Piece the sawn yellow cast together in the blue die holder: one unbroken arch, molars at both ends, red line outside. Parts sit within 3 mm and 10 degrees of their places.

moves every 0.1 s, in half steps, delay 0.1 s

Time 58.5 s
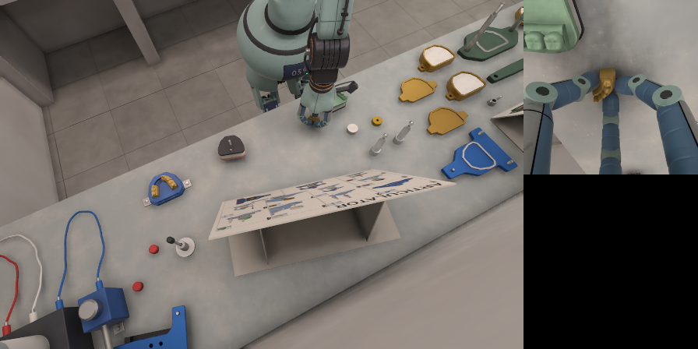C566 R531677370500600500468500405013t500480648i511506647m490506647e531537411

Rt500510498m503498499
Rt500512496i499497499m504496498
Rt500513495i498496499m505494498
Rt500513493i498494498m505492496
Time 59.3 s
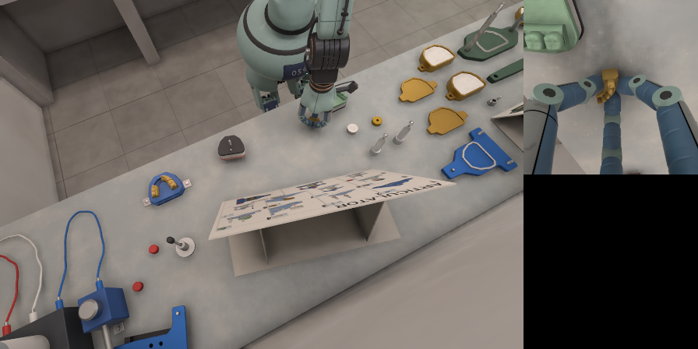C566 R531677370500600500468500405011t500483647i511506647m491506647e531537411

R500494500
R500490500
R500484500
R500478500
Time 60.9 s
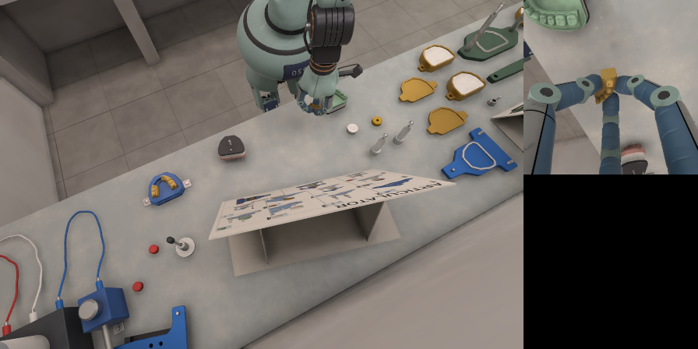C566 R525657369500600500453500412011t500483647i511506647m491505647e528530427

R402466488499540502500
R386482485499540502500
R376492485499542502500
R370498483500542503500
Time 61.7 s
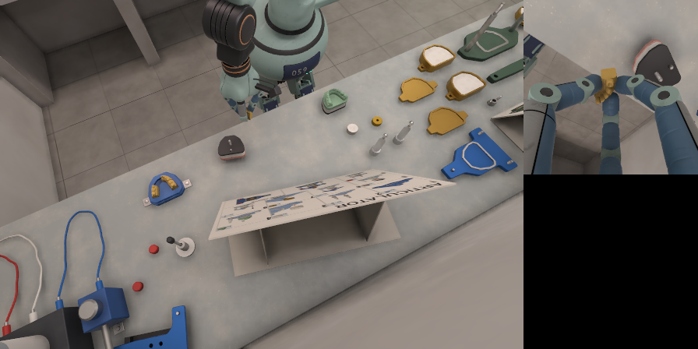C566 R476653360500600498412499453011t500483647i511506647m491505647e512534417

R381502450499542504500
R384502443499542504500
R388502438497540503500
R393504435499540502500
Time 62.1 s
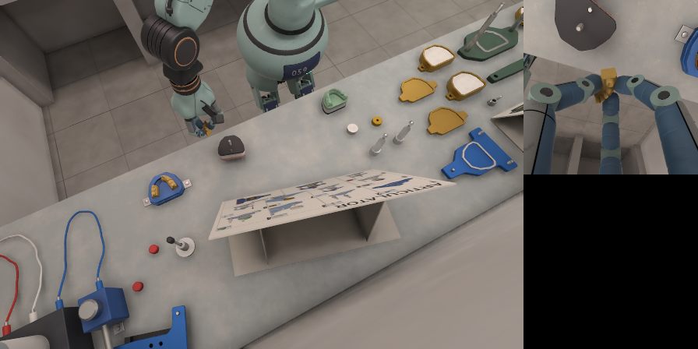C566 R451653348498600498402498482011t500483647i511506647m491505647e499543406

R400506432500542503500
R409510434499542504500
R420514440497540503500
R431520449497540503500
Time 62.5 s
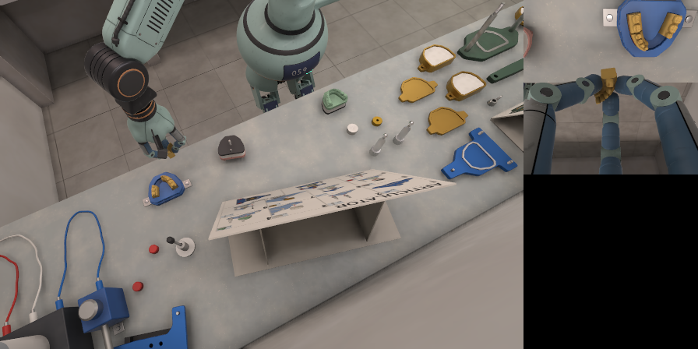C566 R431654334497600499401497514011t500483647i511506647m491505647e485557395

R440526457497542503500
R455534466497542503500
R470540476499542502500
R486540486500540503500
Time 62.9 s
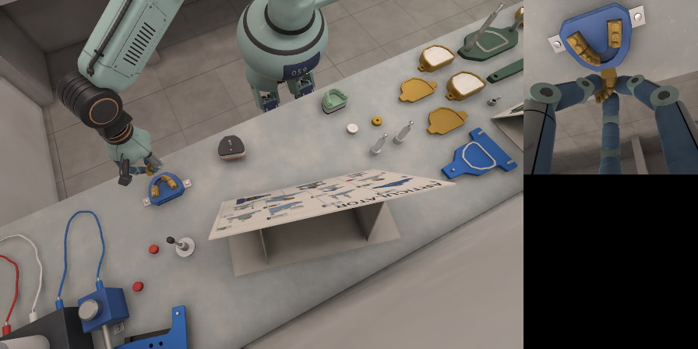C566 R420661327496600500411496544011t500483647i511506647m491505647e477570389

R495534493500538503500
R500520500499524502500
hold
R500500500499500502500
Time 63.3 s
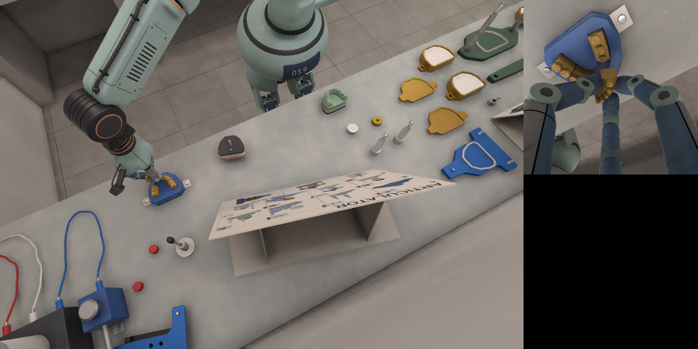C566 R420666326495600501420495560011t500483647i511506647m491505647e476573388

hold
hold
hold
R500502500500498500500
R501504498
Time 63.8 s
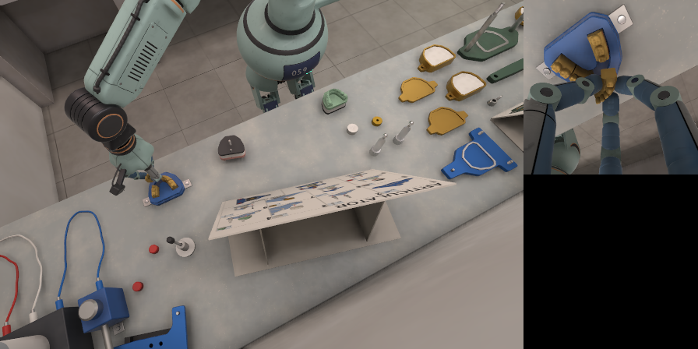C566 R420666326494600501420495560011t500483647i511506647m491505647e477573388

R501506498500498500500
R500508500
R499512502
R500512500
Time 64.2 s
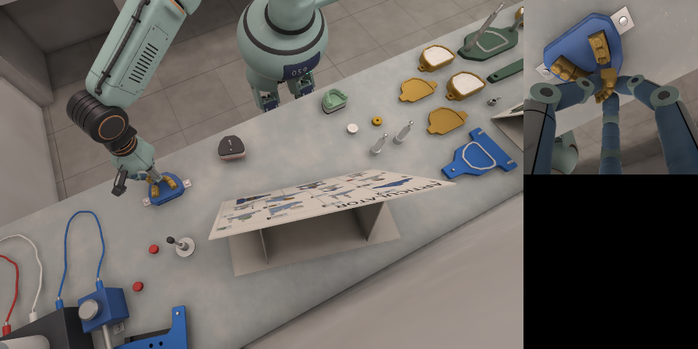C566 R420667326494600501419495558011t500483647i511506647m491505647e476574387

R500510500
R500510500
R503510500500502500500
R504510498500504500500
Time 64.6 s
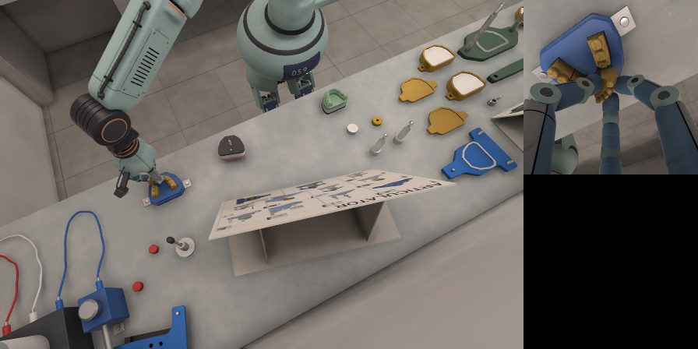C566 R420670326494600501419495559011t500483647i511506647m491505647e476574387

R504510495500504500500
R504508495500504500500
R504506498500504500500
hold
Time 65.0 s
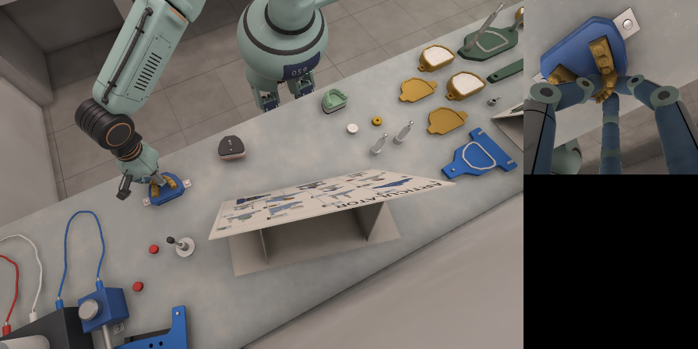C566 R421672326494600501421495561011t500483647i511506647m491505647e476575386

R500504500500496500500
R497506500500492500500
R499506502
R500504500
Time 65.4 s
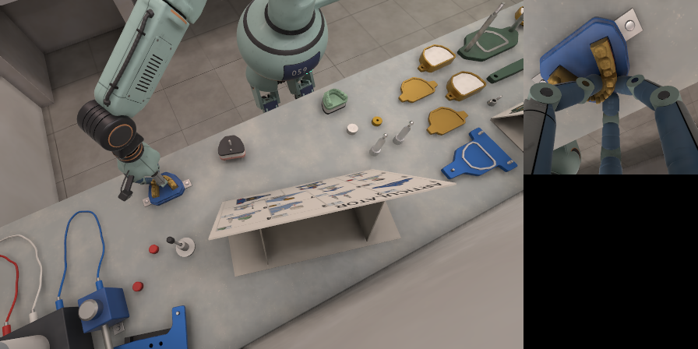C566 R421673326494600501419495559011t500483647i511506647m491505647e476576386

R500504500
R500504500
hold
hold
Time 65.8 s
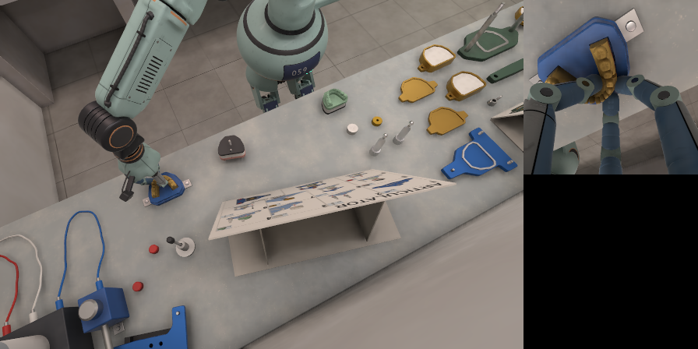C566 R421674326494600501419495559011t500483647i511506647m491505647e476576386

Rt500502500i500500499m501500500
Rt500501500
Rt500499500i501500500m499500500
R500498500t500498499i502501500m497500499
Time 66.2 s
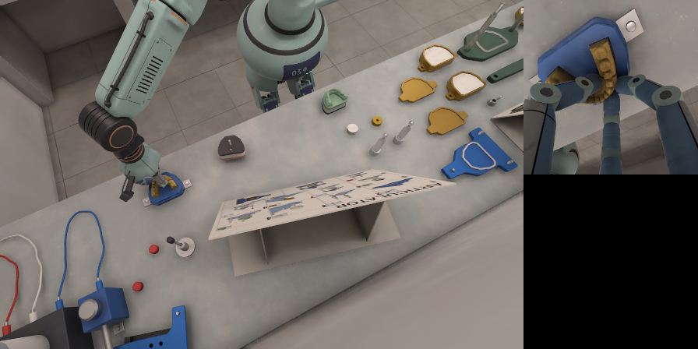C566 R421674326494600501419495559013t500481647i511507647m491507647e476576386

R500488500t500496499i504502500m496501499
R500474500t500487499i515508499m483509499
R500460500i513507500m485508500
R500450500500500497500t500495500i510505500m489506500
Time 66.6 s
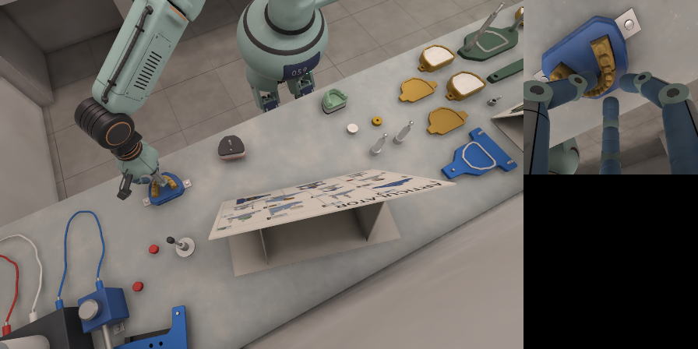C566 R421668326494600501419495559037t500470646i522513647m479512646e477574387

R500440500i504502500
R500434497500500497500
R499432494500500497500
R499440494500500497500
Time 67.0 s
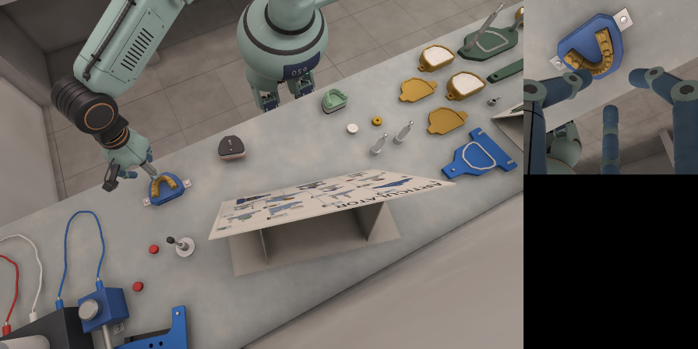C566 R421654325496600500419497559042t500471646i525514647m475514646e478570389

R499448494501500496500
R499456492501500496500
R498466493500500497500
R499474494500500497500
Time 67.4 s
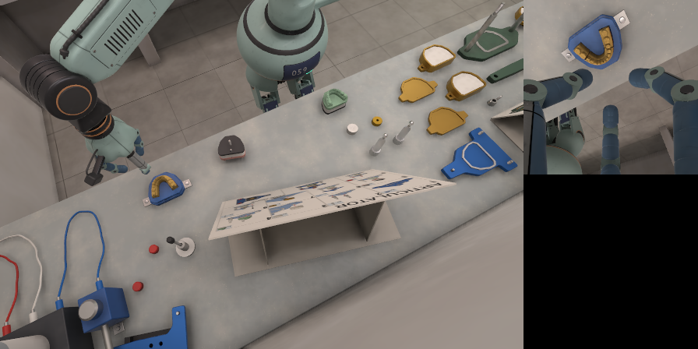C566 R421644323499600500419499559042t500471646i525515647m475514646e477570390

R501484498500500497500
R500496500
hold
hold
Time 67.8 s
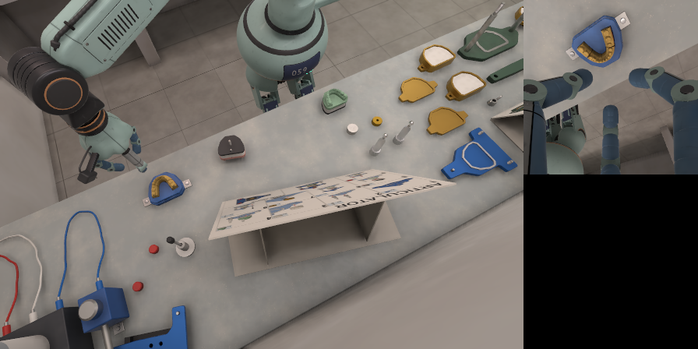C566 R421642323500600500419500559042t500471646i525515647m475514646e476571390

hold
hold
hold
hold
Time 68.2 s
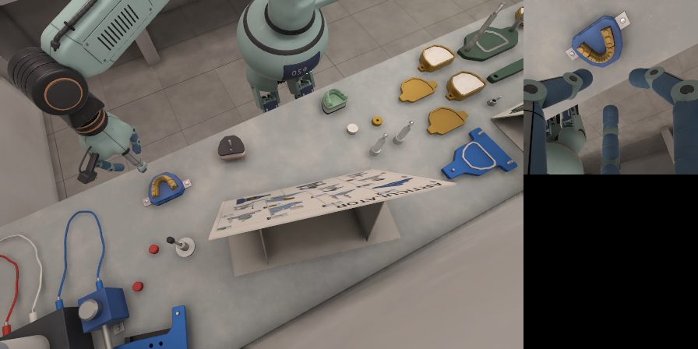C566 R421642323500600500419500559042t500471646i525515647m475514646e476571390

hold
hold
hold
hold
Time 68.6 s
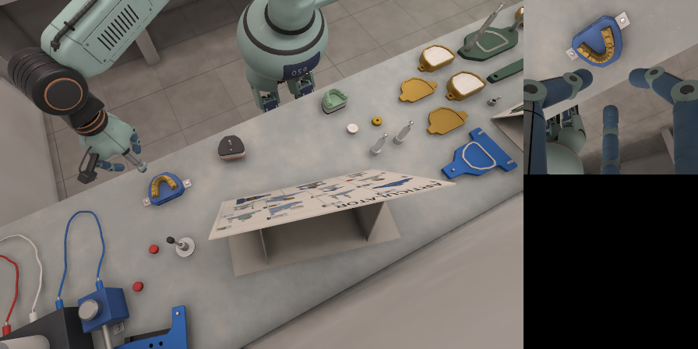C566 R421642323500600500419500559042t500471646i525515647m475514646e476571390

done
